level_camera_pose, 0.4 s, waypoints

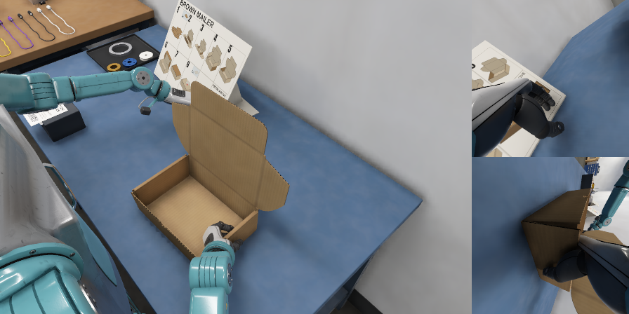R 8 761 429, 62 67 40, -62 10 78, 6, tips 15 46 123, 21 66 124, 4 67 124. L -127 767 868, 24 97 3, -96 25 -12, 37, tips 15 -21 124, 21 -72 125, 4 -72 125. Base. Camera 1597, 0 73 68, 100 0 0
R502690357562567540438510578006t500500500i500500500m500500500 L468692467524597503404525488037t500500500i500500500m500500500 B500500500

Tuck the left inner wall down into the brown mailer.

R502691357563567541438511578000t500510496i500494499m500498500 L473692470524597503404525488037
